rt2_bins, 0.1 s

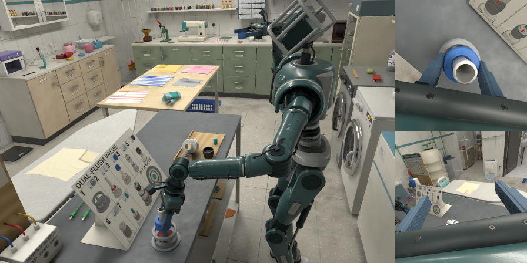R 339 -267 572, 83 55 -7, 55 -84 3, 110. L 476 627 101, 31 20 -93, 52 -85 -1, 55. Base. Camera 125 1288 817, 26 -85 -46, -96 -27 -6

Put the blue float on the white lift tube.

0 128 128 128 128 128 128 0 128 128 127 128 128 128 151 128 128 128
